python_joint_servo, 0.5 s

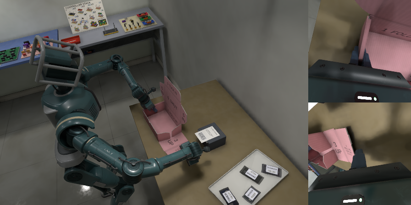R joints 72 53 -84 65 114 -76 -1, 522 -318 33, -6 49 -87, 10 -86 -49, 0. L joints 81 29 -102 108 52 -78 93, 479 91 36, 42 6 -91, 12 -99 -1, 9. Torso joints 366. Base. Camera 274 -1013 1113, 14 73 -67, 95 -29 -12
right.servo_j([1.259, 0.920, -1.474, 1.135, 1.994, -1.332, -0.024])
right.gripper.move(0.000)
left.servo_j([1.421, 0.510, -1.776, 1.881, 0.913, -1.360, 1.622])
left.gripper.move(0.009)
torso.move(0.366)
base.move(0.000, 0.000, 0.000)

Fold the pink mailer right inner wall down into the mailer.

right.servo_j([1.273, 0.922, -1.479, 1.234, 2.010, -1.290, 0.067])
right.gripper.move(0.014)
left.servo_j([1.416, 0.508, -1.784, 1.881, 0.896, -1.360, 1.629])
left.gripper.move(0.000)
